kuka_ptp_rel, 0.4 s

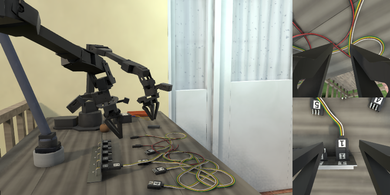R joints 66 4 104 -13 65 -117, 256 -125 133, 24 4 -97, 15 -99 -1, 47. L joints 40 9 104 -3 55 14, 391 205 100, 20 -10 -98, 47 88 0, 22. Camera 310 -795 332, 5 99 -14, 100 -5 -2

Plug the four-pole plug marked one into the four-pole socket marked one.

L: PTP_REL {A1 -0.89, A2 13.04, A3 -10.43, A4 2.18, A5 -2.44, A6 -8.22}
L: GRIP(22.6)
